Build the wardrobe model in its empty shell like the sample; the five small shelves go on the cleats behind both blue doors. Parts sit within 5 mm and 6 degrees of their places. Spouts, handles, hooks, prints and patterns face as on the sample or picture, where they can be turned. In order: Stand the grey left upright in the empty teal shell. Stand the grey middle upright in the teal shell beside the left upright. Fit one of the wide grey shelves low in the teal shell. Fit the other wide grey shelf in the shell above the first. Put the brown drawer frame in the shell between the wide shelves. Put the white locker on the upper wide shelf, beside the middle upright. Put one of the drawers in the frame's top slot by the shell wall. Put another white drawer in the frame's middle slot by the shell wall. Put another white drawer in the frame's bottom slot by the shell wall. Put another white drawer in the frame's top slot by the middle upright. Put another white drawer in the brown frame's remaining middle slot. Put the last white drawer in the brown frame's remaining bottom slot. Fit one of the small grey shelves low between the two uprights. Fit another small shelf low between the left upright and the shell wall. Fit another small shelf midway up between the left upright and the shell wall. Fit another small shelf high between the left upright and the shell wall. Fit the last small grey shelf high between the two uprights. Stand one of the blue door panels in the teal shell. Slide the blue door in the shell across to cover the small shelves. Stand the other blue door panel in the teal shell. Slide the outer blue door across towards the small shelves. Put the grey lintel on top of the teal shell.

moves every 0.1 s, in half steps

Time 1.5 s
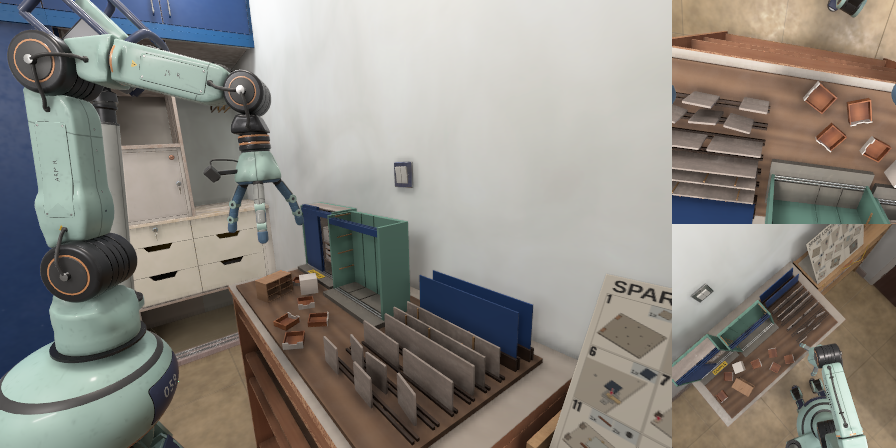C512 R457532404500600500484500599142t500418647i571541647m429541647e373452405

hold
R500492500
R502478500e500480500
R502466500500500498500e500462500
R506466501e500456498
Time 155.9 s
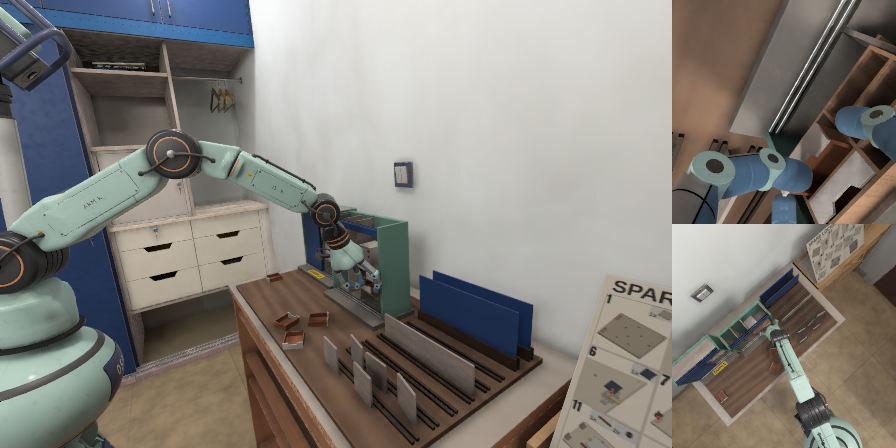C512 R506590451532593517583464543051t500510630i540523647m461523647e411493423

Rt500499502
hold
R493500495t500501498
R484500491t500501498
R481500485
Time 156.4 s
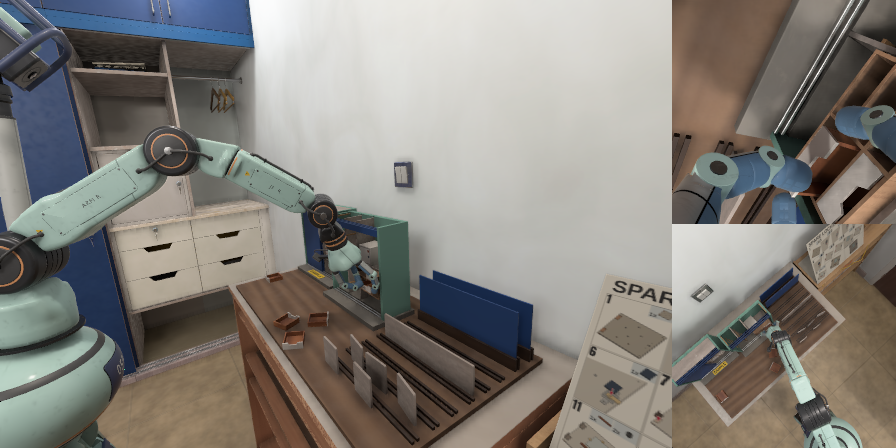C512 R504590449532593517583464543051t500510629i540523647m461523647e410492422

R482500481t500500498
R493504475500502498500
R504506471502502498500t500500499
R512506469502500498500
R513506473502500498500
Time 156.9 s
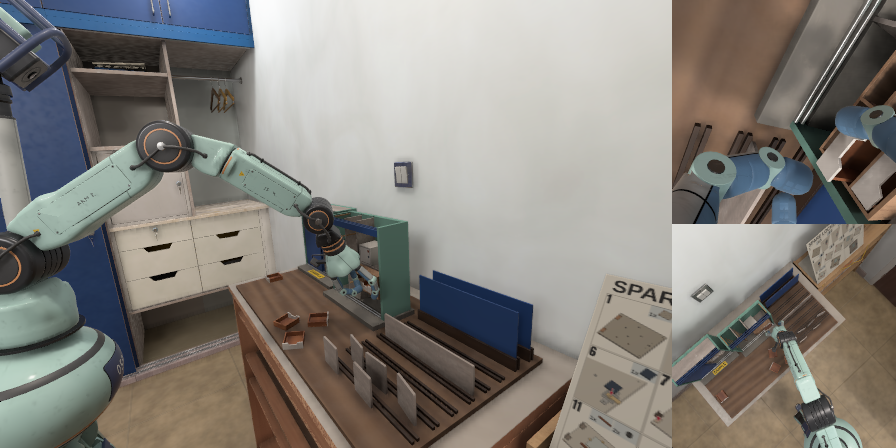C512 R504591442534592518582462542051t500510628i540523647m461523647e410489419

R518504486
R521504502
R522502510t500500501
R523500512
R518500509
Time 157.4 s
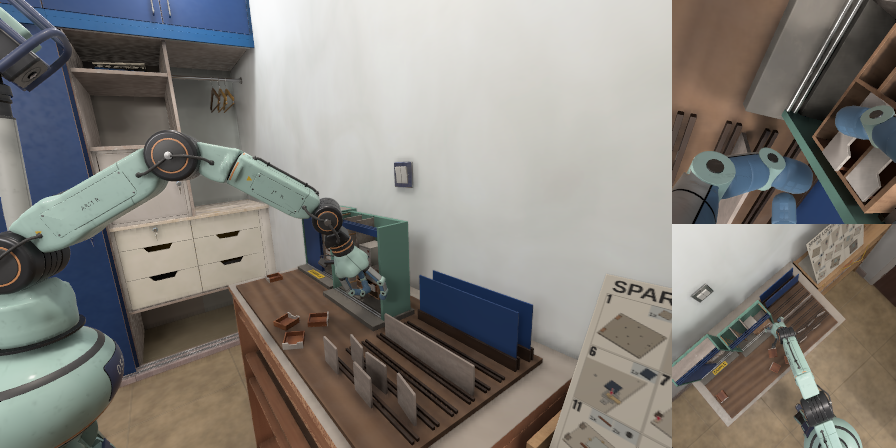C512 R510592443534592518582462542051t500510629i540523647m461523647e412494419

R513500505t500500502
R507500505t500499502
Rt500499502
hold
Rt500501498
R498500498t500501498
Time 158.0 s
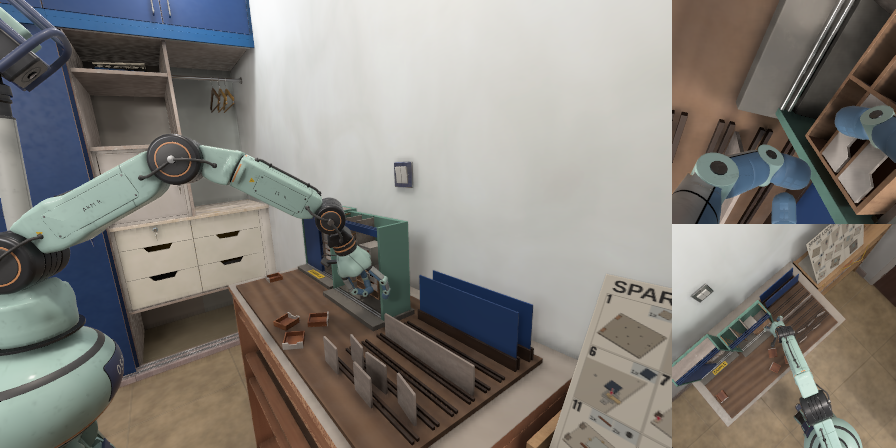C512 R511592444534592518582461542051t500509631i540523647m461523647e413496419

R486498491
R471494487t500500498
R453494499
R439498520
R432504548
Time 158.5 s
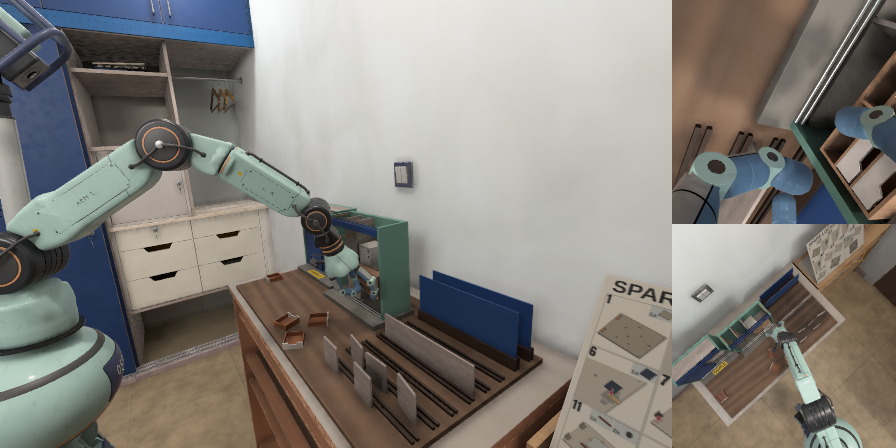C512 R502591444535592518582461541051t500510628i540523647m461523647e408487419

R430508569
R430510579498498502500
R430508579t500500501
R428510580
R428510580500498502500t500500501
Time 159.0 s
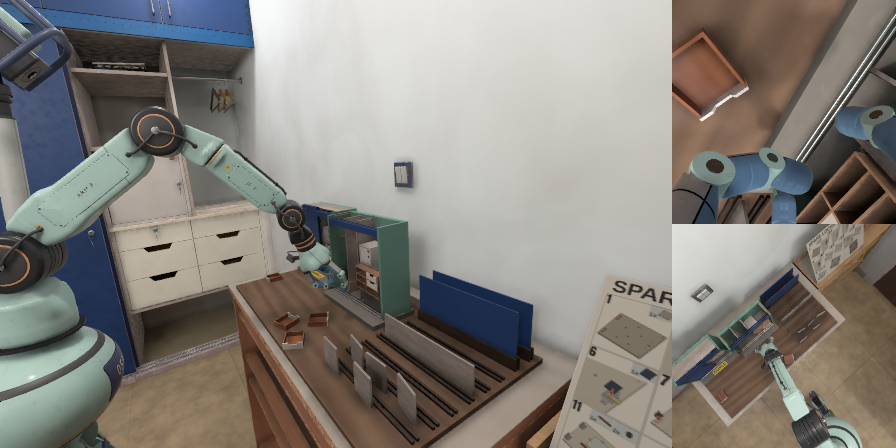C512 R482594464534592517582462542051t500510628i540523647m461523647e399480430

R428510580t500500501
R429508582500498502500
R428510580498498502500t500499502
R427510582t500499502
R428510580500498502500
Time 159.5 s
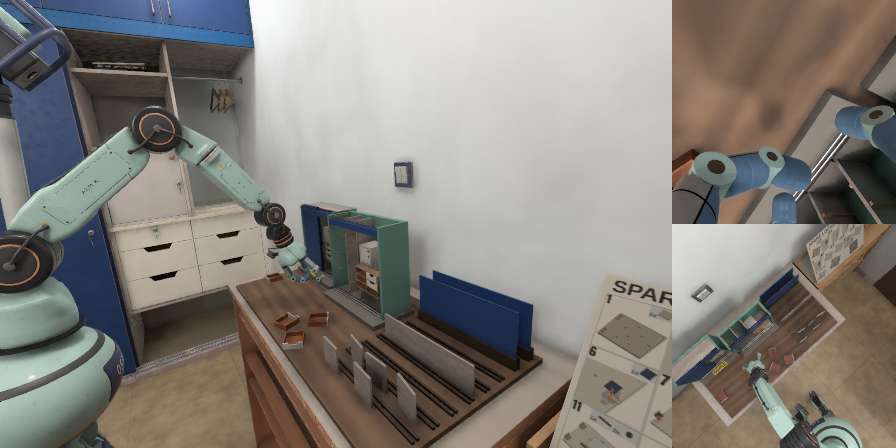C512 R463596486533593517582463544051t500509631i540523647m461523647e391478441

R428508580500498502500t500501498
R428510580t500501498
R429510582500498502500t500501498
R429510582t500500498
R430510579500498502500
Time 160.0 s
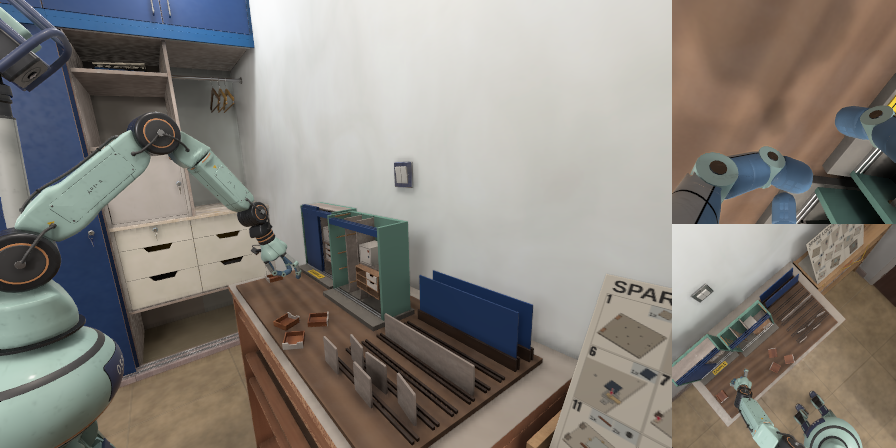C512 R444599508532593517582464545051t500510629i540523647m461523647e383479453

R428510580t500500499
R428510580498498502500
R428510580
R428512580
R434512577t500500501
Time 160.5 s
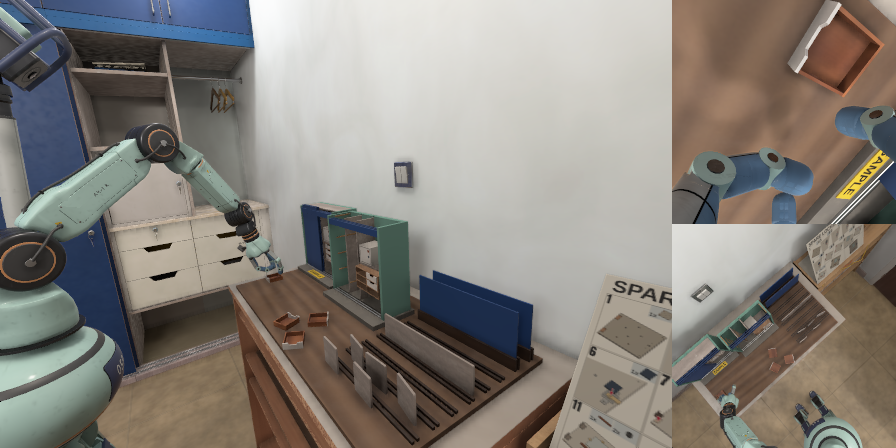C512 R425602529530594516581465547051t500510628i540523647m461523647e373483465

R440516567500498502500
R458522547
R476526525t500500502
R492518510t500499502
R498506502
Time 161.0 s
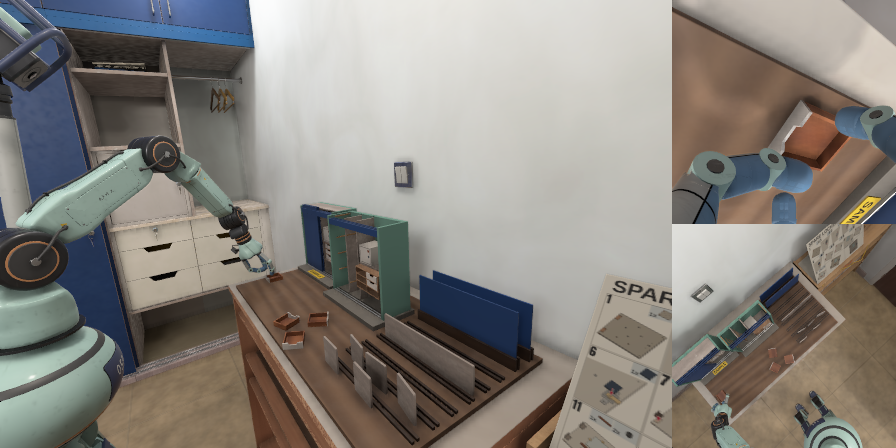C512 R415607541530594517581466547051t500510630i540523647m461523647e369489473

Rt500499502
Rt500500501
R500502500t500501498
R500512500500502500500t500500498
R498522500500504500500t500500498
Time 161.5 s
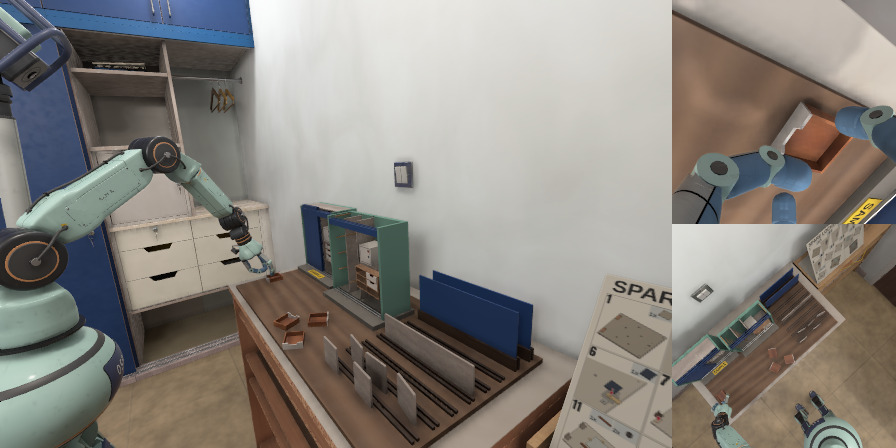C512 R415608541530594517582466547051t500510630i540523647m461523647e369490473

R498526502500504500500t500500498
R498526502
R500522500
R500518500
hold
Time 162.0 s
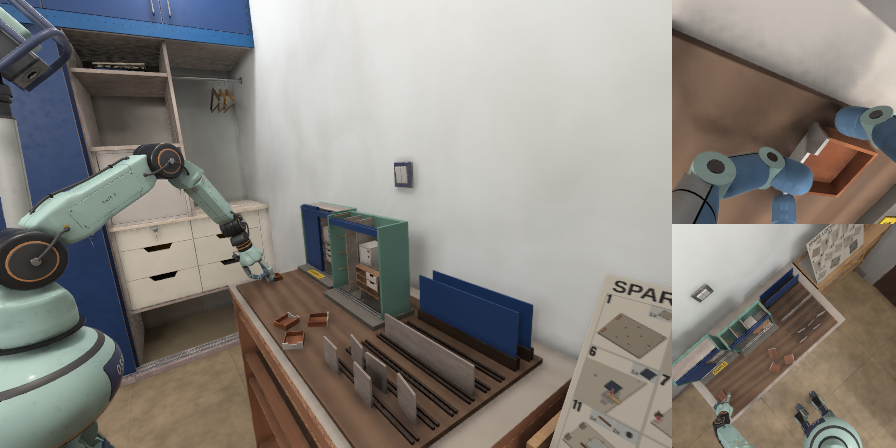C512 R415614541530594516582466545051t500510628i540523647m461523647e370494475

R500502500
Rt500500501
hold
Rt500500501i491495500m508495500
Rt500500501i489494500m511494500
Ri489494500m511494500
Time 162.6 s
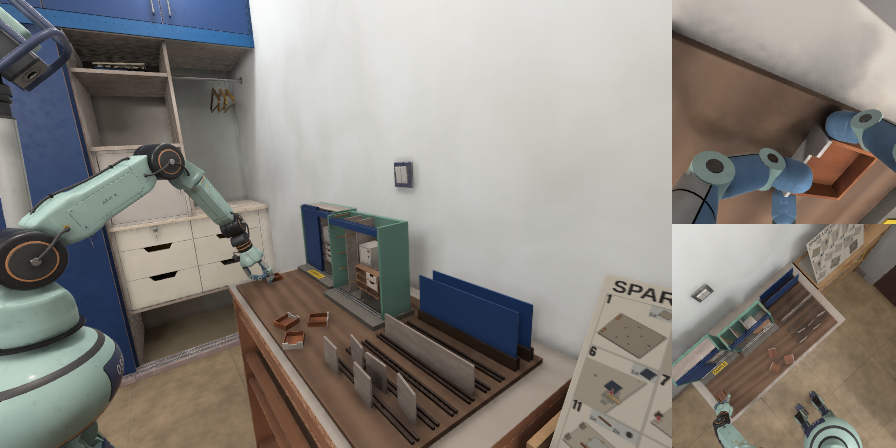C512 R415614541530594516582466545041t500510629i533519647m467519647e370494475

Rt500499502
Ri491496499m510495499
Ri487495497m513494497
Rt500501498i485494496m515494496
Ri484496496m516495496
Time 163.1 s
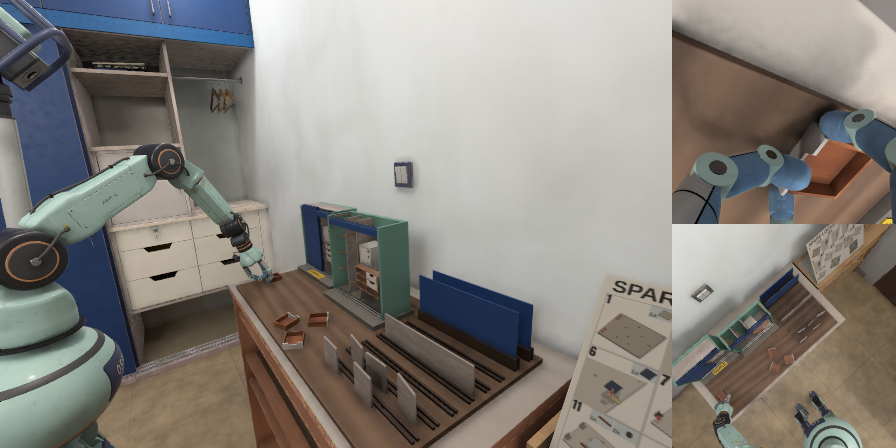C512 R415614541530594516582466545037t500510630i532516647m468516647e370494475

Ri483498496m517497496
Rt500500498i482499495m518498495
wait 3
R500494500
R500484500
R502468500
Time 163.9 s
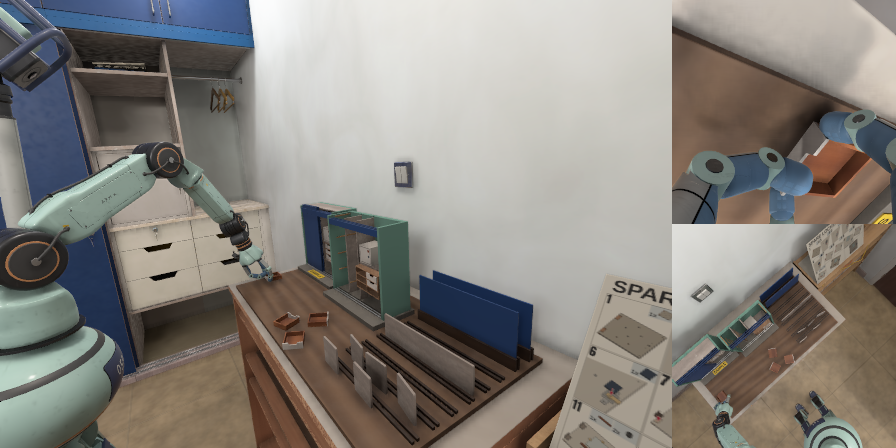C512 R415612541530594516582466545038t500510627i532516647m469516647e370493475

R505458495
R518458476500502500500
R534466456
R549480437500504500500
R558488423
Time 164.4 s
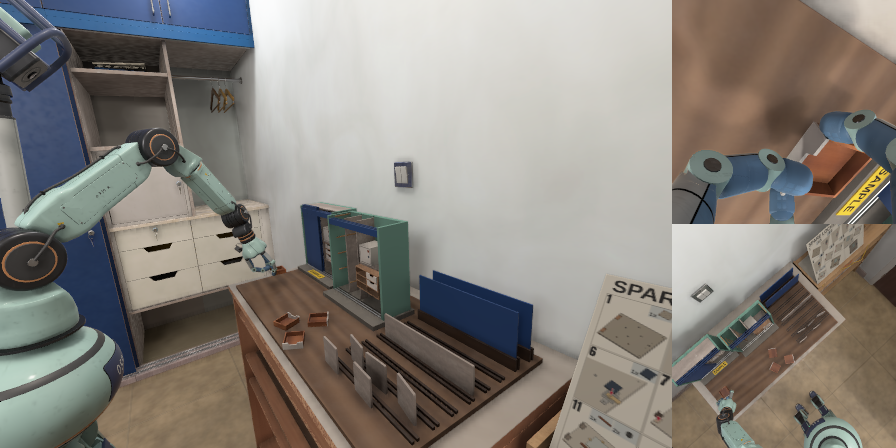C512 R423603530530594516583466543038t500510627i532516647m469516647e372485468

R563490418498504500500
R565490418498504500500
R561492418500504500500
R563490418500504500500
R563492418500504500500
